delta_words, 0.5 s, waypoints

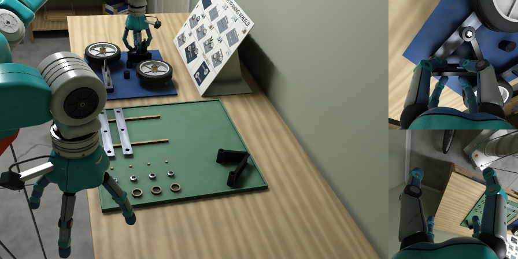R -124 503 439, -1 100 0, 12 0 99, 126, tips 0 -73 123, 72 0 123, 0 72 123, -72 0 123. L -145 758 1459, 3 100 -5, 28 -6 -96, 35, tips 0 24 123, 24 0 123, 0 -24 123, -24 0 123. Base. Camera 1677, 5 61 79, 100 -9 0

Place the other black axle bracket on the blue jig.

R right 0 L right 28 up 53 near 49 ccw 8 tipright 1 open 1t500501500i500500500m500500500r500500500 B500500500
